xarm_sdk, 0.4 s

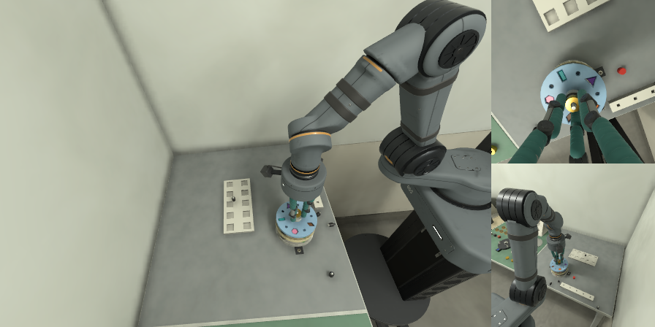R 485 5 105, 0 -1 -100, 31 -95 1, 23. Base. Camera 597 338 711, 3 -67 -74, -100 5 -9
arm.set_servo_cartesian([485.1, 4.6, 104.8, 179.7, 0.0, 18.0])
arm.set_gripper_position(155)
base.move(0.0, 0.0, 0.0)

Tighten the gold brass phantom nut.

arm.set_servo_cartesian([484.2, 5.0, 106.8, 179.7, 0.0, 18.1])
arm.set_gripper_position(222)
base.move(0.0, 0.1, 0.0)
